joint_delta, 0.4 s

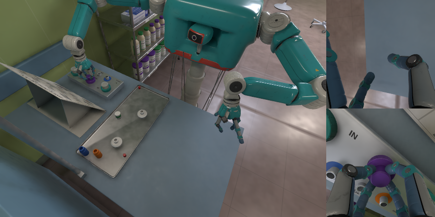R joints 59 85 -85 87 98 -61 111, 419 -540 927, 0 1 -100, -15 -99 -1, 25, tips 0 -19 122, 19 0 122, 0 19 122, -19 0 122. L joints 58 56 -63 123 -124 103 25, 419 272 993, 27 28 -92, 66 -75 -4, 36, tips 0 25 124, 96 0 108, 0 -24 123, -96 0 108. Torso joints 537. Base. Camera 847 161 1578, -54 -25 -81, -46 88 3

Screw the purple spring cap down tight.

R515504479508501509975488t500500500i500500500 L500501501501501500500501i499500500m500499500 B500500500
